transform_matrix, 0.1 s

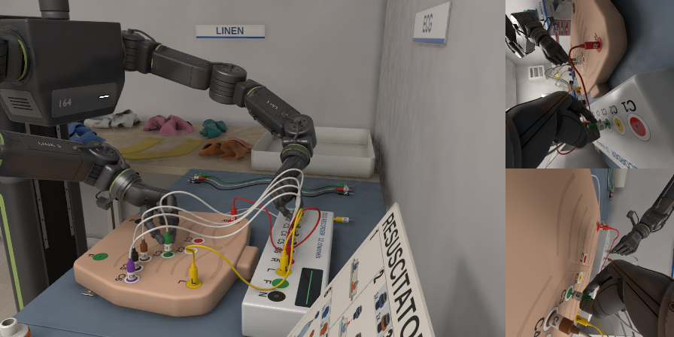R 490 -169 72, 63 -46 -63, 57 82 -2, 2, tips 11 28 104, 14 47 106, 6 37 53, -8 36 48, -19 35 43. L 671 14 90, 65 -42 -64, 58 81 5, 1, tips 12 -30 104, 17 -50 106, 6 -38 53, -8 -36 48, -18 -35 43. Base. Camera 955 -721 431, -44 85 -30, 89 46 0
right matrix: -0.522 0.574 0.631 0.490 0.346 0.818 -0.459 -0.169 -0.779 -0.021 -0.626 0.072; gripper: 0.002; thumb: 0.011 0.028 0.104; index: 0.014 0.047 0.106; middle: 0.006 0.037 0.053; ring: -0.008 0.036 0.048; little: -0.019 0.035 0.043
left matrix: -0.496 0.580 0.646 0.671 0.405 0.813 -0.419 0.014 -0.768 0.054 -0.638 0.090; gripper: 0.001; thumb: 0.012 -0.030 0.104; index: 0.017 -0.050 0.106; middle: 0.006 -0.038 0.053; ring: -0.008 -0.036 0.048; little: -0.018 -0.035 0.043
base: 0.000 0.000 0.000

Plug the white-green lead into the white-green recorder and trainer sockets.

right matrix: -0.523 0.576 0.629 0.491 0.346 0.817 -0.461 -0.171 -0.779 -0.024 -0.627 0.067; gripper: 0.000; thumb: 0.019 0.057 0.091; index: 0.020 0.016 0.089; ring: -0.009 0.036 0.048; little: -0.018 0.035 0.043
left matrix: -0.497 0.580 0.646 0.673 0.407 0.813 -0.417 0.015 -0.767 0.056 -0.640 0.085; gripper: 0.000; thumb: 0.017 -0.057 0.091; index: 0.019 -0.021 0.090; ring: -0.009 -0.036 0.047
